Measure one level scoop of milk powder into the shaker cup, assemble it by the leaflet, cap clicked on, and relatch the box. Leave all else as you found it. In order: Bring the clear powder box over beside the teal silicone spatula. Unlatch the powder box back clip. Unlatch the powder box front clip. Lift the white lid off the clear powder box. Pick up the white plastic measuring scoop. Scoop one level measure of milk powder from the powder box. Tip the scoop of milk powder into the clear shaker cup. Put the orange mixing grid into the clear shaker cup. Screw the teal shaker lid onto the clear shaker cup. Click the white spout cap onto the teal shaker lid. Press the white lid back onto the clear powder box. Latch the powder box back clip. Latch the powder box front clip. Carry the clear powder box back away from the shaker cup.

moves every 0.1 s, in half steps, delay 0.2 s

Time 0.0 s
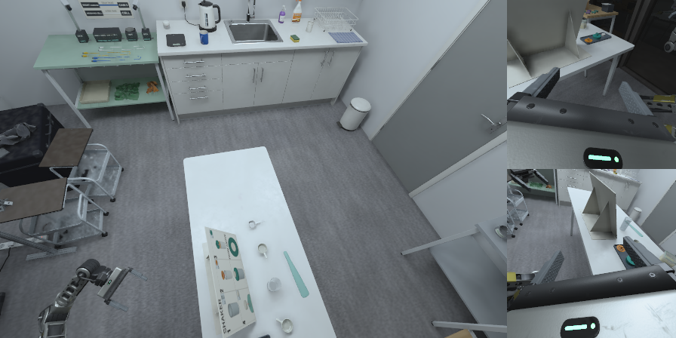C556 R471745148507529595590457507110e466798073 L404761263588530463457515411110e315789242

hold
R500496500 L500496500
R500488500e500488500 L500488500e500488500
R500476500e498476501 L500476500e499474498
R500464500e496464501 L500464500e499462498
R500456500e502456499 L500456500e500456500
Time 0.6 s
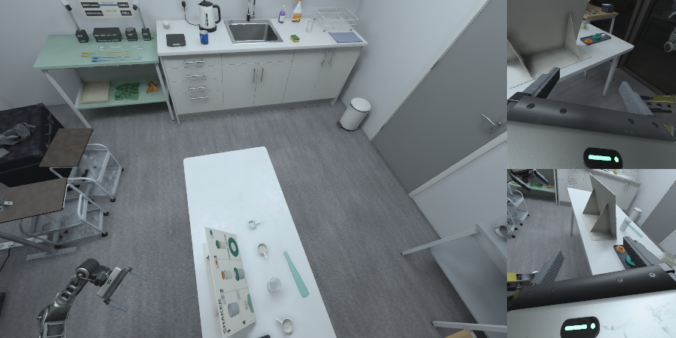C556 R471743148507529595590457507110e466796073 L404759263588530463457515411110e315788242

R500446500e510446497 L500446500e502452506
R500448500e510446497 L500448500e502454506
R500454500e504454499 L500454500e501456502
R500458500e500460500 L500458500e500458500
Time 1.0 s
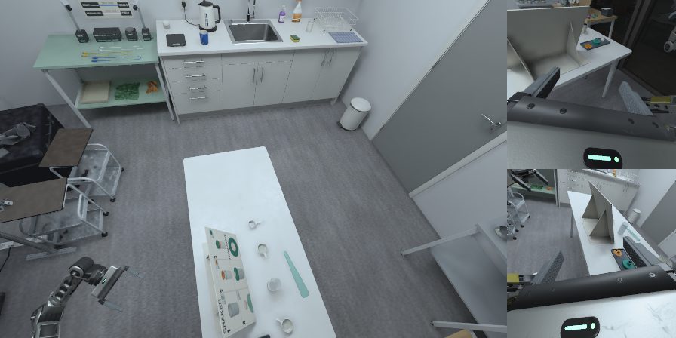C556 R471734148507529595590457507110e467787072 L404751263588530463457515411110e315778243

R500462500e496462501 L500462500e499460498
R500462500e498462501 L500462500e499460498
R500458500e500460500 L500460500e500460500
R500458500e500458500 L500456500e500458500
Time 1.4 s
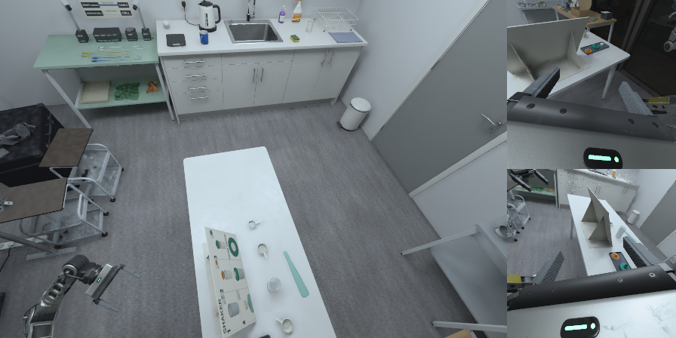C556 R471724148507529595590457507110e467777072 L404740263588530463457515411110e316769243

R500460500e498460501 L500458500e500458500
R500460500e498462501 L500460500e499460498
R500460500e498460501 L500460500e499460498
R500458500e500458500 L500458500e500458500
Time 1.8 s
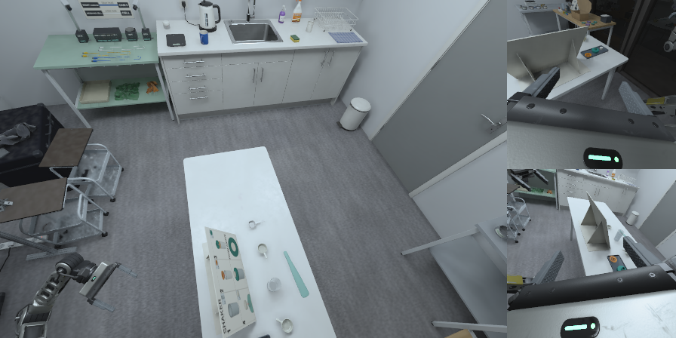C556 R471716148507529595590457507110e467768072 L404732263588530463457516411110e316760243

R500458500e500458500 L500458500e500458500
R500460500e498460501 L500460500e499460498
R500468500e492468502 L500468500e498464494
R500478500e490480503 L500480500e498472494
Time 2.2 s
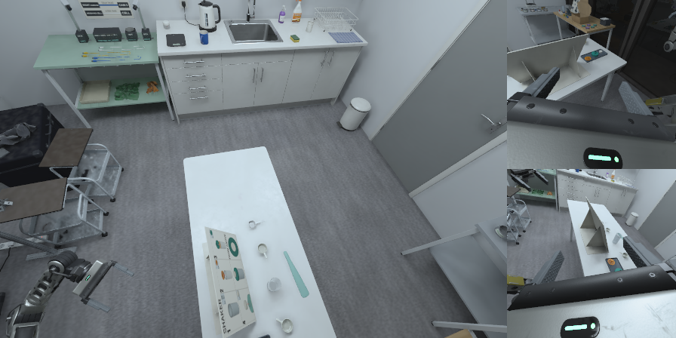C556 R471707148507529595590457507110e467759072 L404723263588530463457515411110e316751243

L500492500
hold
hold
hold
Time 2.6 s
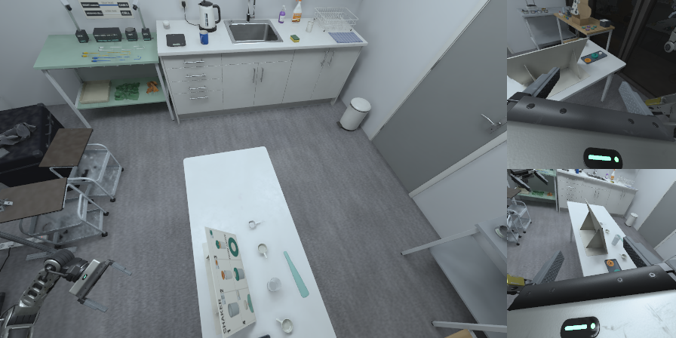C556 R471702148507529595590457507110e465755073 L404719263588530463457516411110e315745242

hold
hold
Le513512501
Le528524503
Le534530503
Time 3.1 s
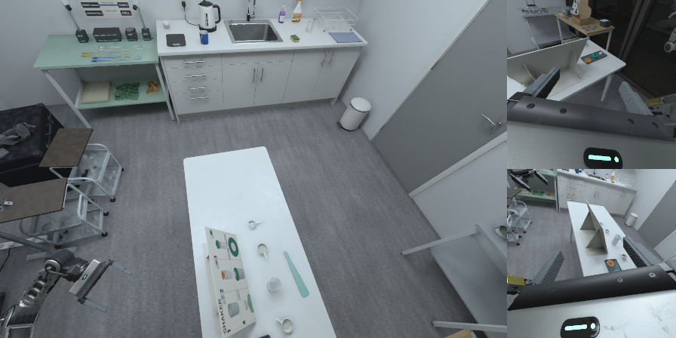C556 R471702148507529595590457507110e466755073 L404718263588530463457516411110e315745242

Le534528503
hold
hold
hold
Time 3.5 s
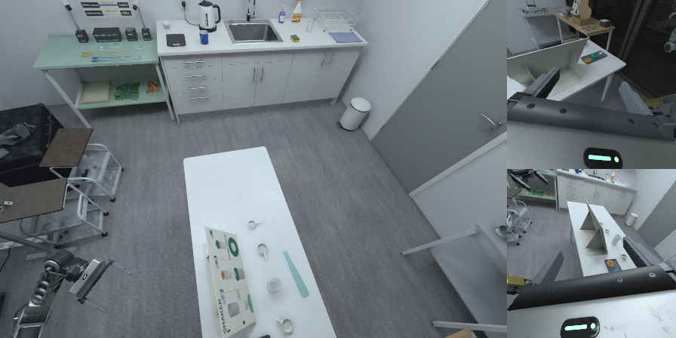C556 R471702148507529595590457507110e466755073 L404718263588530463457516411110e322751243

R499500519497500503500 L516500492501498504500
R499502542492502508500 L536504480501496510500
R498504571488506516500 L560514468500492516500
R495510590482508519500e561440536 L580522458499490521500
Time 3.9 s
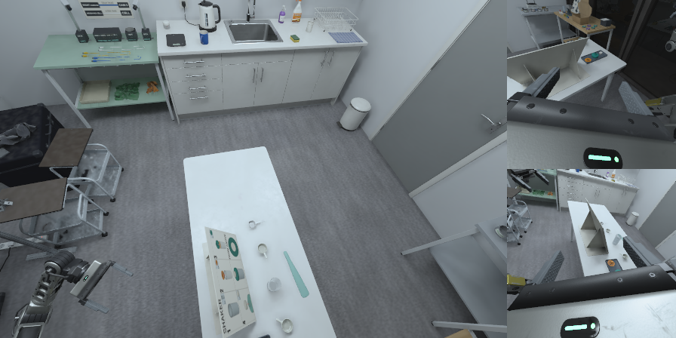C556 R471702151506531595590458508110e467753073 L406719261587532464457515411110e322751243

R494532593481508522500 L593534453498488525500
R493556583479508524500 L596544450499486527500
R494574557483508523500 L583546453500488525500
R497582534487506520500 L564544462499490521500
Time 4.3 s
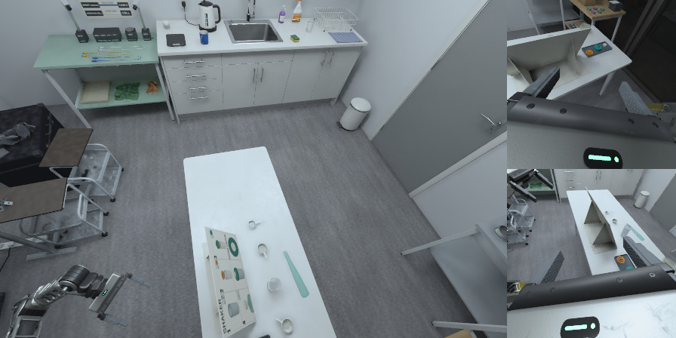C556 R470706167506542590595470508110e477743079 L421723254584545469461508408110e322743249

R496586524486506518500 L554540469498492517500e518402545
R496590524486506518500 L543534476499492513500e524414535
R498594523486506518500 L530528488498492509500e524462521
R497584519488506516500 L518518491499496504500e523502510
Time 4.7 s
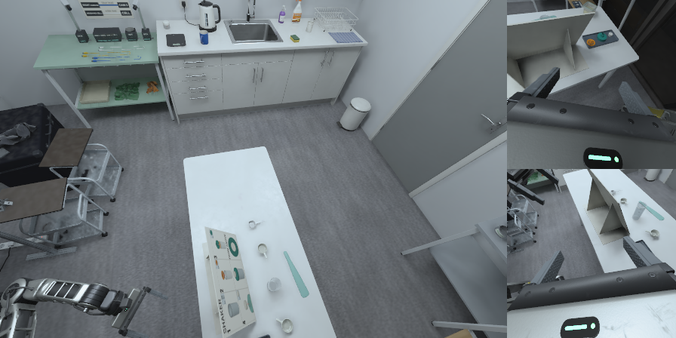C556 R469725177502554584599488505110e475748083 L438734244577559475468502405110e325723261

R496564516491504513500 L511508495e518506506
R498540509494502508500 Le502502501
hold
hold
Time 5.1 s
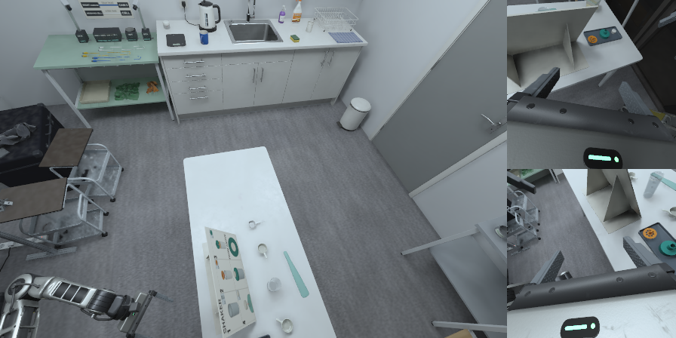C556 R468741181499561579600499502110e470755083 L441737242575561477470500404110e330719264

R500500500
hold
B500500502
B500500507
B500500514
B500500522
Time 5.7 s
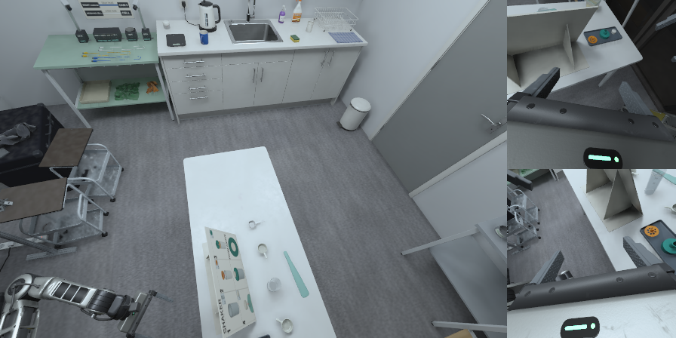C556 R468742181499562579600500502110e469755083 L441737242576561477470500404110e329719263

L498500501 B500500530
B500500538
L498500501 B500500544
R501500502 B500500551
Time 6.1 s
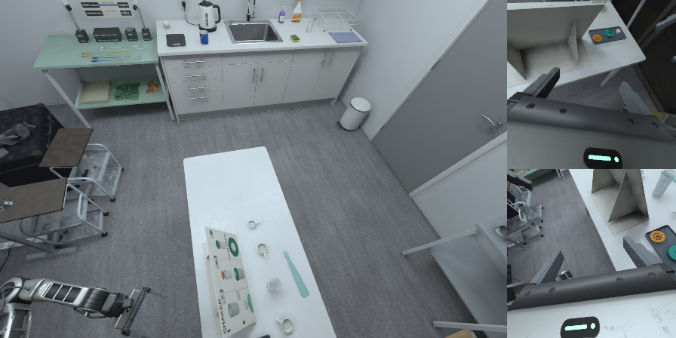C556 R466742185495562579600500507110e473755089 L436737246577561481475500403110e322718260

B500500557
R498500501 B500500562
L498500501 B500500567
B500500572
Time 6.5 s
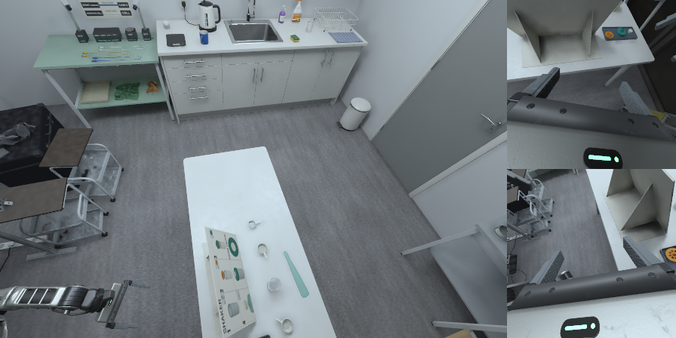C556 R458742199482562577597500523110e480755104 L418737254579561493491500400110e304718251

B500500576
L500500500498498501500 B500500579
B500500581
B500500582
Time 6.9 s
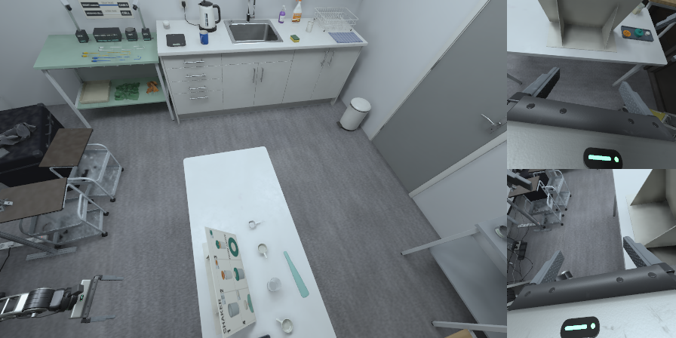C556 R444742215466562571590500543110e485755126 L393737260578561510513500401110e283717232

B500500584
B500500584
B500500584
B500500582
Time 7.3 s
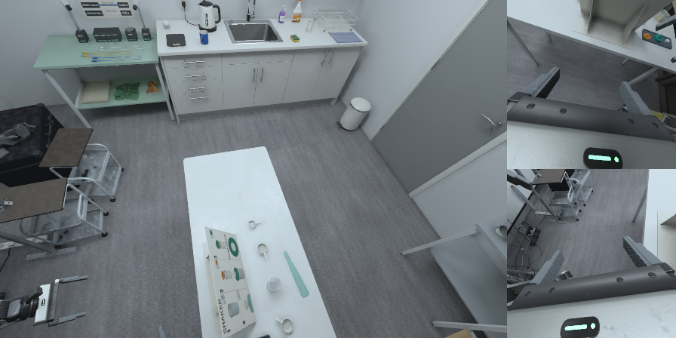C556 R424742229450562561577500564110e486755154 L364737260573561529537500407110e264718207

B500500580
B500500578
B500500575
B500500571
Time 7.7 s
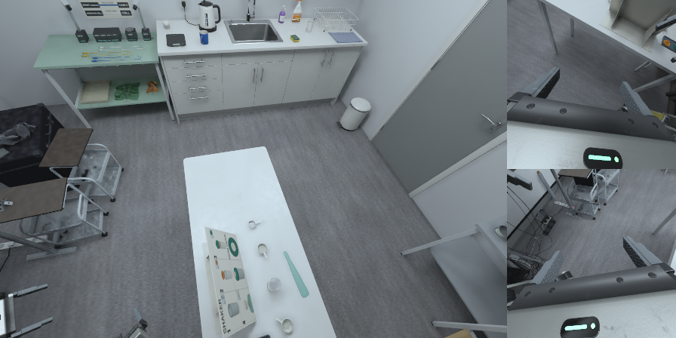C556 R401742238436562546559500581110e480755180 L335737254564561546559500419110e251718177

B500500566
B500500561
B500500555
B500500549
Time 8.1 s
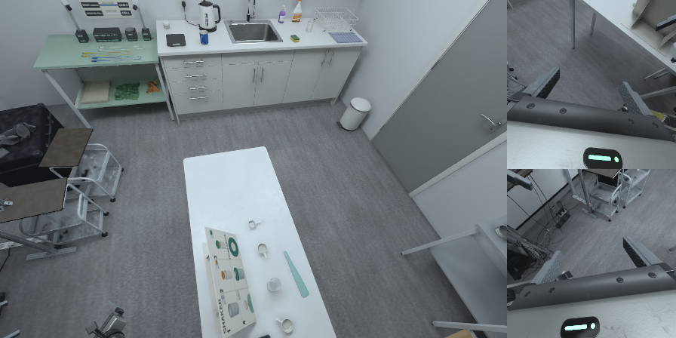C556 R380742241428562532540500592110e469755201 L312737242552561559575500434110e247718149

B500500542
B500500535
L502500501 B500500528
B500500520
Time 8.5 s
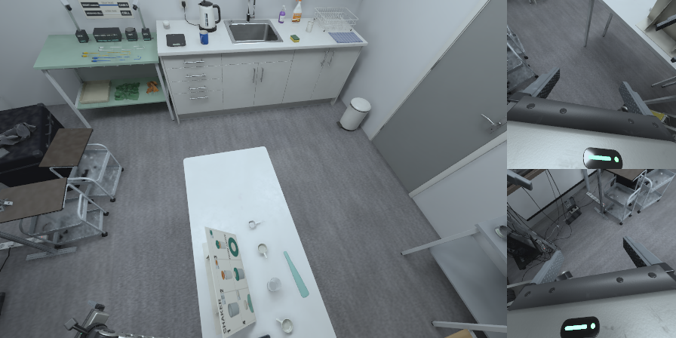C556 R365742240424562521526500597110e459755214 L298737231543561566584500446110e247718129

R502500501 L501500502501502502500 B500500513
hold
B502500501
L502500499 B506500499
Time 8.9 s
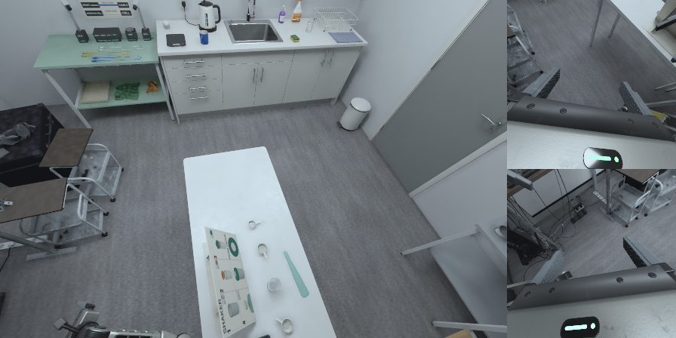C556 R359742239423562516519500598110e455755220 L293737226539561569587500451110e248719122

B510500499
B514500499
B519500498
B523500498
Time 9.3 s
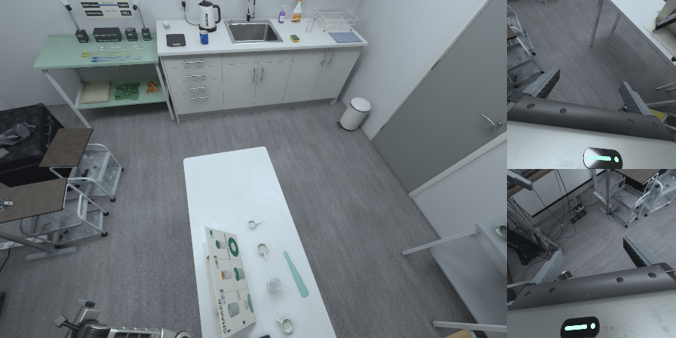C556 R358742241423562516520500598110e454755222 L292737228539561569587501451110e248719124

L499502502 B527500498
B531500498
B535500497
B538500497
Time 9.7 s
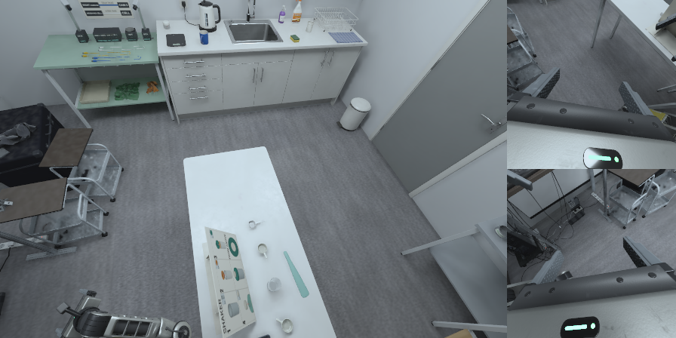C556 R356742251423562516520500598110e452755230 L289737238539562569587501450110e245719133

B542500497
B545500496
B549500496
B552499496
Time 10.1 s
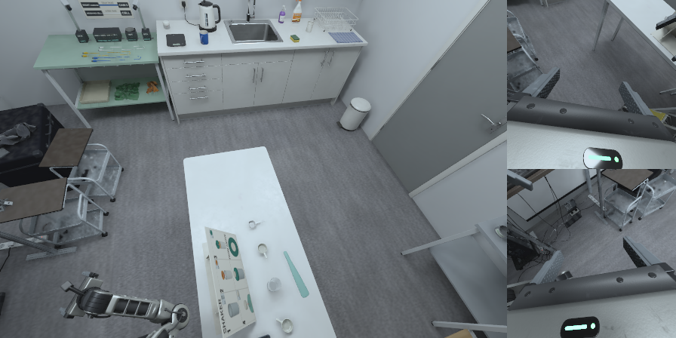C556 R352742264423562517521500598110e447755245 L286737251539562568586500450110e239719150

B555499495
B557500495
B560500495
B563500495
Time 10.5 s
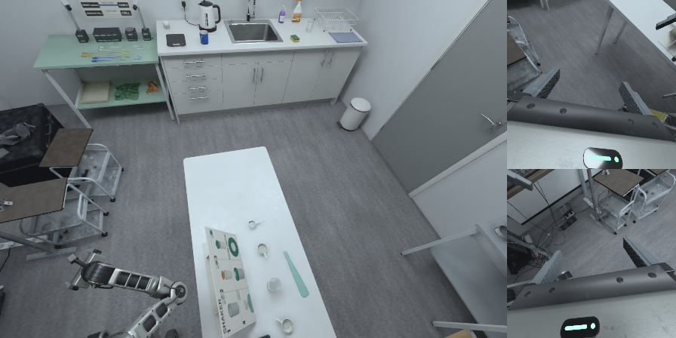C556 R346742288423562518522500597110e442755265 L280737276540562568586500448110e233719173

B566500495
B568500494
B569499494
B571499494
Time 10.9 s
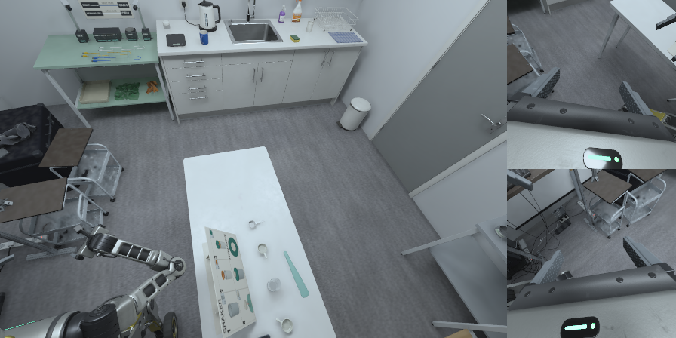C556 R341742310423562519524500597110e435755290 L274737300541562567585501447110e224719201

B573500494
B574500494
B574500494
B575499494
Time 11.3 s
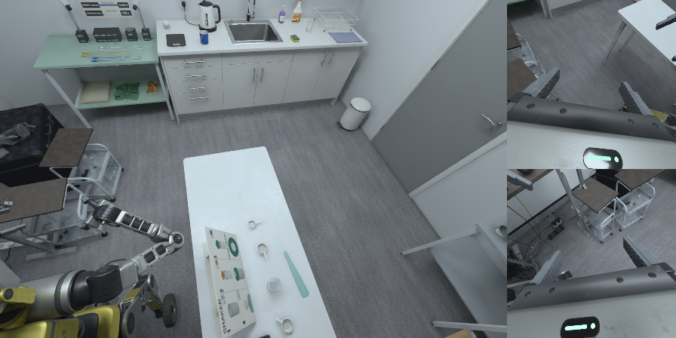C556 R334742340424562520525500597110e428755318 L268737330542562566584501446110e216719233

B576499494
B577499494
B577500493
B576500493
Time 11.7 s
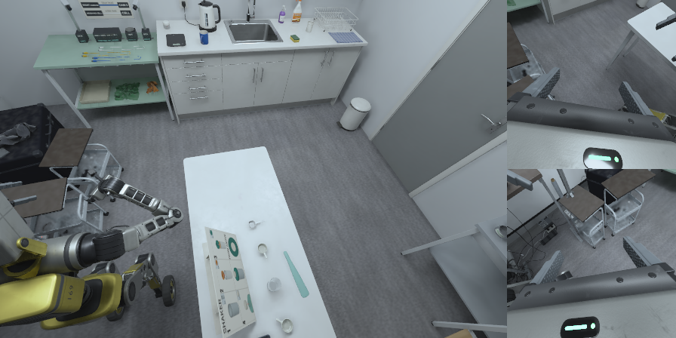C556 R328742371424562521527500596110e421755348 L261737363544562566583500444110e208719267

B576500494
B575499494
B575499494
B573500494
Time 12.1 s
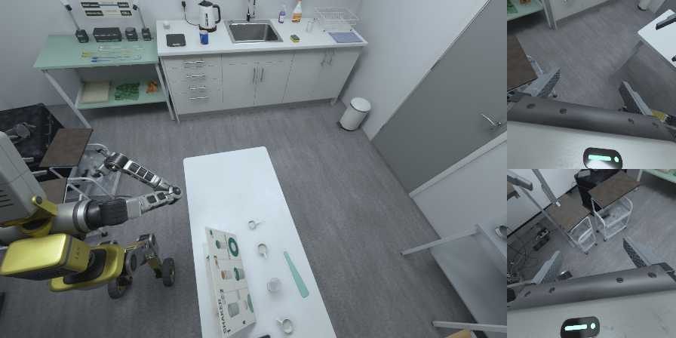C556 R321742407425562523529500596110e415755378 L254737401545562565582500442110e200719301

B572500494
B570500494
B569499494
B567500495
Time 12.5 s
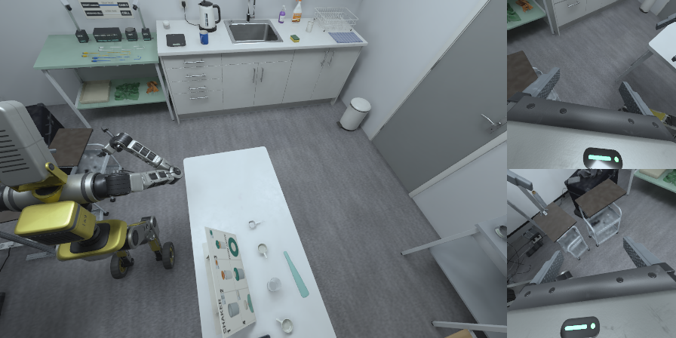C556 R316742439425562524531500595110e409755408 L249737433546562564581500441110e193719335

B565500495
B562500495
B559499495
B556499495
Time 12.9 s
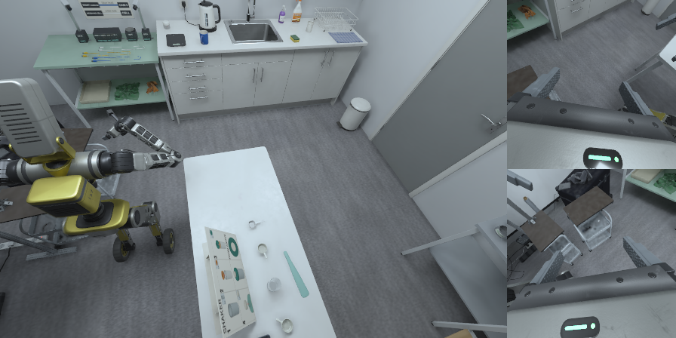C556 R312742467426562526532500595110e404755435 L244737463547562563580500440110e187719365

B554500495
B551500496
B548500496
B544500497
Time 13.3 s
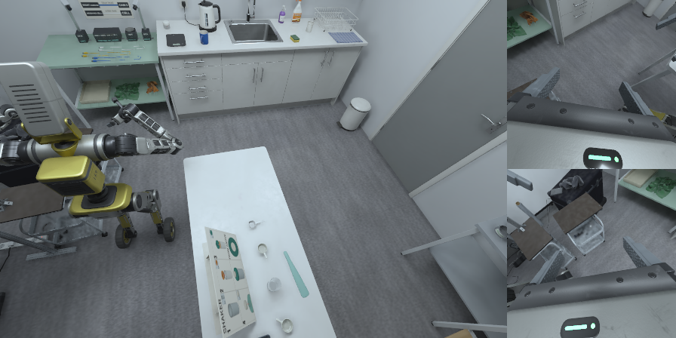C556 R309742489426562527534500594110e401755458 L242737485548562562579500439110e182719392

B540500497
B537500497
B533500497
B529500497
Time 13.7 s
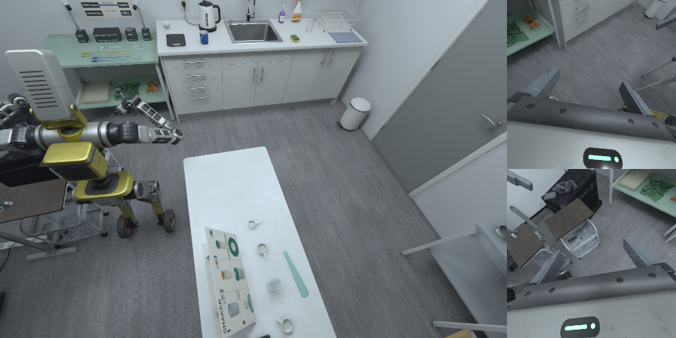C556 R306742511426562527535500594110e398755476 L239737508549562562578500438110e179719412

B525500498
B521500498
B517500499
B513500499
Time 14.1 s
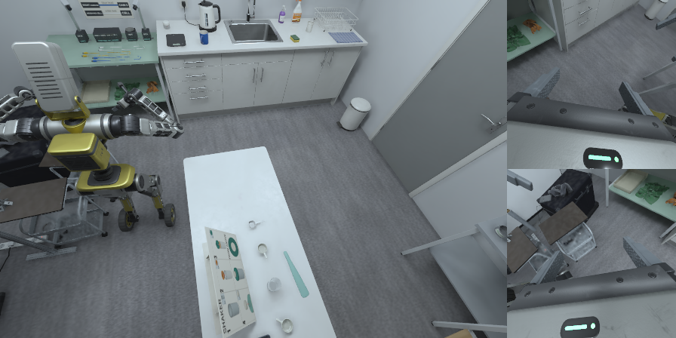C556 R305742524426562528536500593110e397755488 L238737522549562561578500437110e177719426

B509500499
hold
B503500498
B507500494
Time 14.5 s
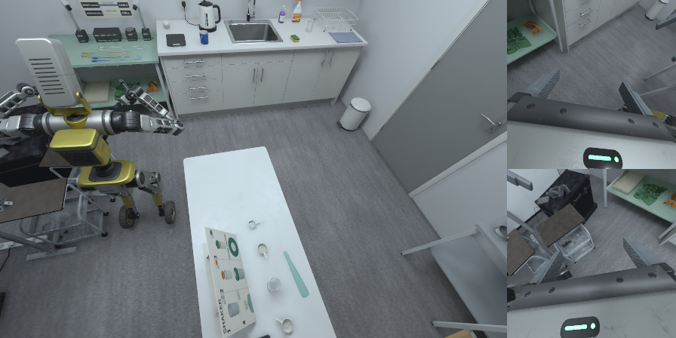C556 R304742529426562528536500593110e396755494 L237737527550562561577500437110e176719432

B514500486
B521499479
B529499472
L502500501 B535499465
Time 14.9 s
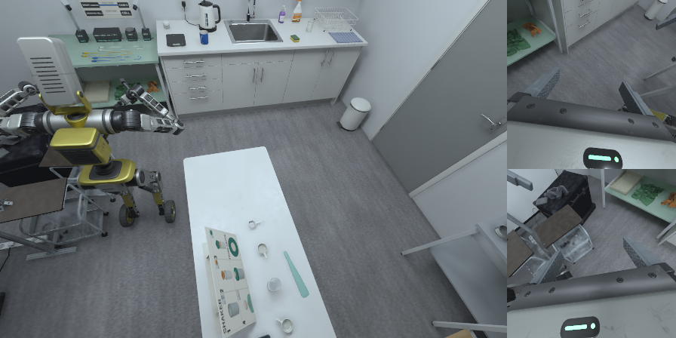C556 R306742532427562530538500593110e397755495 L239737532551561560576501435110e175719438

B541499459
B547498453
R502500501 B552497448
B556497443
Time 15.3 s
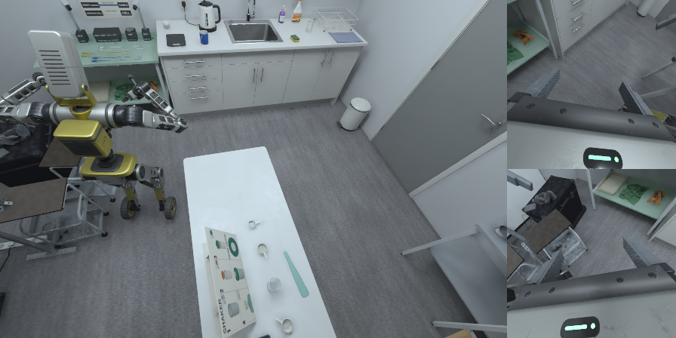C556 R313742544430562536545500589110e401755500 L246737549556561556570500429110e175719465

B561497439
B565496435
B567496432
L502500501 B569495430
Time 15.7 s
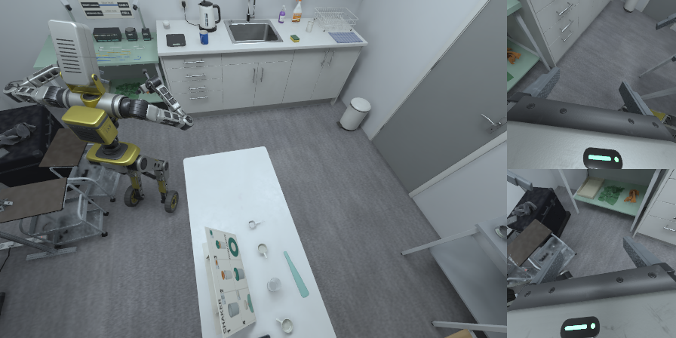C556 R332742567438562548561500579110e410755507 L267737584565561545556501417110e181719511

B571495428
B573495427
B573495427
B573495427
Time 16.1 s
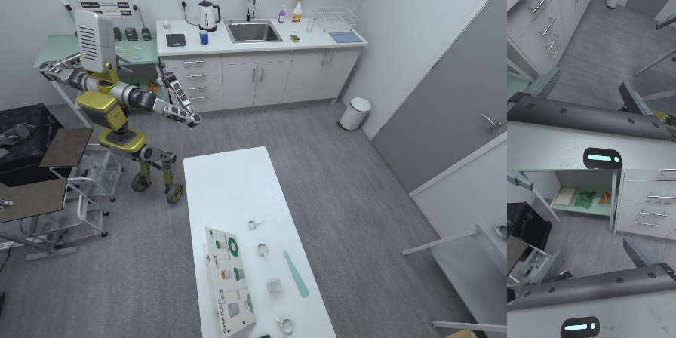C556 R359742589449562560576500565110e422755513 L299737619573561530538500407110e200720565

R501500498 B571496428
B569496430
B567496432
B564496435
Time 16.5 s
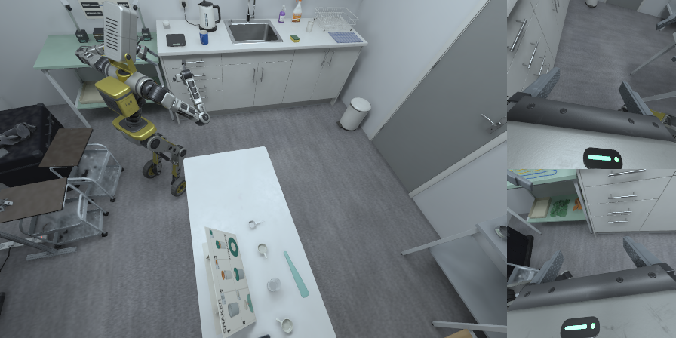C556 R391742605463562570589500547110e436755517 L339737648578562513516500401110e230720617

R500500500 B560496439
B556497444
B552498449
B546498454
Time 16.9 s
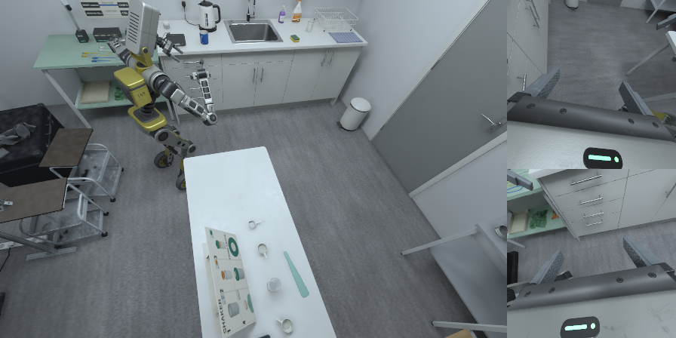C556 R422742613478562576596500528110e448755518 L379737665579562498497500400110e266720656

B540498460
B534499466
R498500501 B527500472
L498500501 B520500479
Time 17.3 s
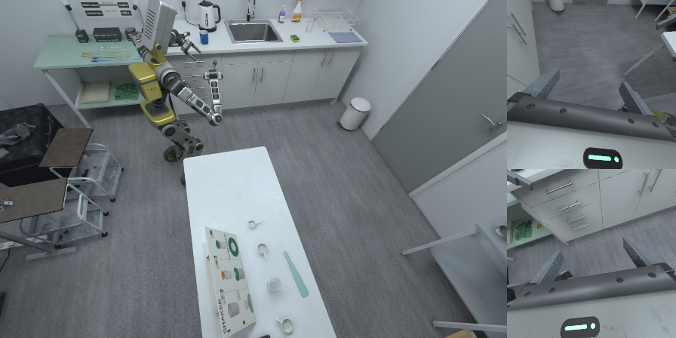C556 R445742615489562578599500515110e458755517 L410737673578562487483500401110e297720679

B513500486
L496498499 B507500493
B504500497
R498498501 B506500497
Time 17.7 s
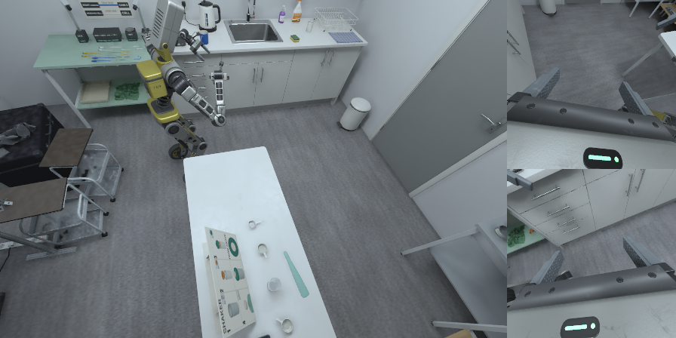C556 R455742615494562579600500508110e462755517 L424737675577562482476500403110e312719689

B512500493
L502502501 B519500489
B526500485
B531499482
